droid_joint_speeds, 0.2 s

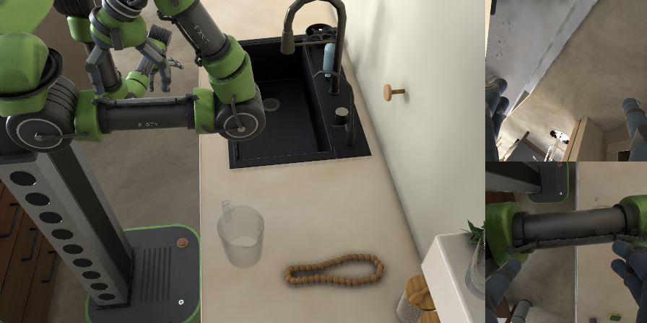R joints -3 76 129 3 112 2, 265 -225 1442, -5 -6 -100, 100 6 -6, 104, tips 0 -61 146, 12 60 147, -12 60 147. L joints 70 -9 109 -24 -107 -37, 168 581 809, 14 41 -90, -81 -48 -34, 126, tips 0 75 145, 12 -74 147, -12 -74 147. Torso joints 647. Camera 461 -887 1979, -1 64 -77, 100 -7 -7

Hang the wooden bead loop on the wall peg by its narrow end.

[-0.21, -0.38, -0.05, 0.65, -0.10, 0.30, 0.31, 0.000, 0.019, 0.002, 0.000, -0.021, 0.002, 0.000, -0.021, 0.002, 0.00, 0.00, 0.00, 0.00, 0.00, 0.00, 0.00, 0.000, 0.000, 0.000, 0.000, 0.000, 0.000, 0.000, 0.000, 0.000, 0.000]
